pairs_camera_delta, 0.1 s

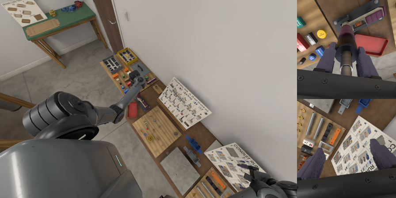R 514 424 539, 0 40 92, 20 -90 39, 94. L -105 -92 941, 0 40 91, 1 91 -40, 43. Base. Camera 1053, 0 -40 -91

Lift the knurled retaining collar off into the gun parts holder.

R: position x=+0 y=+0 z=+0 | L: position x=+0 y=-1 z=-2 rotation rx=+0.0 ry=-10.9 rz=-24.7 grip=-9 | base forward=+0 left=+0 turn_left=+0.0
